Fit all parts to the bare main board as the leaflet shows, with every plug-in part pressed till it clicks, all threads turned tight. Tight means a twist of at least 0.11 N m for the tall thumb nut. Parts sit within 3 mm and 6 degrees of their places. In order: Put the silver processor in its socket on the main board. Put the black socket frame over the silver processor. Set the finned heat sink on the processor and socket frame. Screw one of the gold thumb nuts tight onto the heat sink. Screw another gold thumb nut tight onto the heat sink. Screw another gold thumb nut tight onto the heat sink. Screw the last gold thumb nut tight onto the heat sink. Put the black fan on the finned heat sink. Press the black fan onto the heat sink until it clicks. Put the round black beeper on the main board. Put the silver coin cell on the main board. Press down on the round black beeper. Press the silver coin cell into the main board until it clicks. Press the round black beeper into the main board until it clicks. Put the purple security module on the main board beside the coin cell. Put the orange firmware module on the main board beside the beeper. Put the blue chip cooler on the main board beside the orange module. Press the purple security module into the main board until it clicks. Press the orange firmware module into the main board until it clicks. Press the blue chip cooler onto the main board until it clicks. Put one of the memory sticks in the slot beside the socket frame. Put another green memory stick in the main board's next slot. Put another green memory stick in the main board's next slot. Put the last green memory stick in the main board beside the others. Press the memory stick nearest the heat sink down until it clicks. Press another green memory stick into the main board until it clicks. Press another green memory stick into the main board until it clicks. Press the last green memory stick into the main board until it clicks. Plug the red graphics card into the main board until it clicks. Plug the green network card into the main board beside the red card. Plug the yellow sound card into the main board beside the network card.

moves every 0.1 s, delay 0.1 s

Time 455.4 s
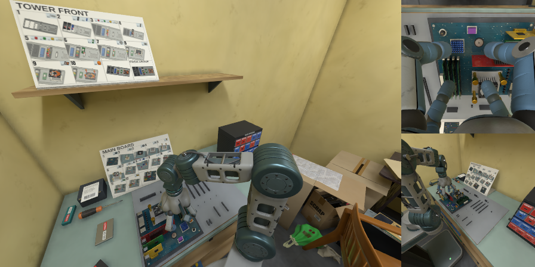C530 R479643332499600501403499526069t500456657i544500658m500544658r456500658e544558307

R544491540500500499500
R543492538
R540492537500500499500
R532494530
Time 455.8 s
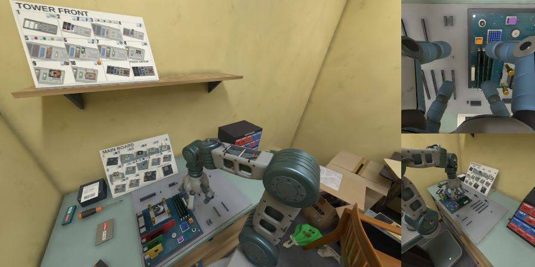C530 R499638351499600500403499526070t500456657i545500658m500544658r455500658e550558301

R523496521
R512498511
hold
hold
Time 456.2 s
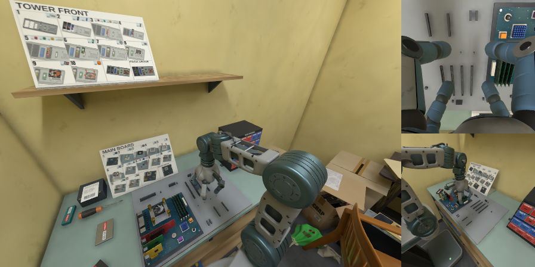C530 R508637358500600500403500526070t500456657i545500658m500544658r455500658e550558302

hold
hold
hold
hold
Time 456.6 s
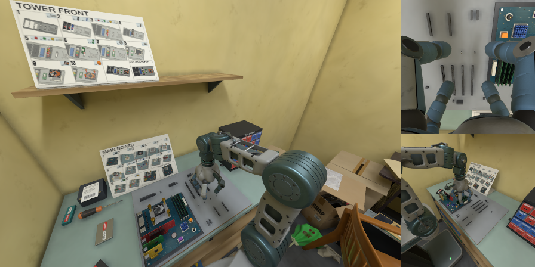C530 R508637358500600500403500526070t500456657i545500658m500544658r455500658e550558302

hold
hold
hold
hold
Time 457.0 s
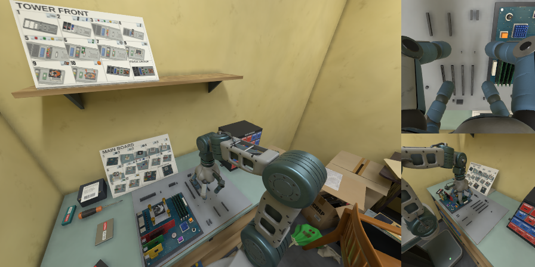C530 R508637358500600500403500526070t500456657i545500658m500544658r455500658e550558302

hold
hold
hold
hold
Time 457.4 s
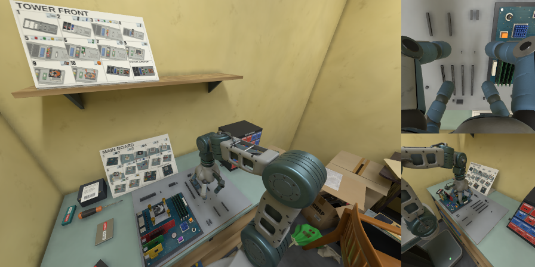C530 R508637358500600500403500526070t500456657i545500658m500544658r455500658e550558302

done
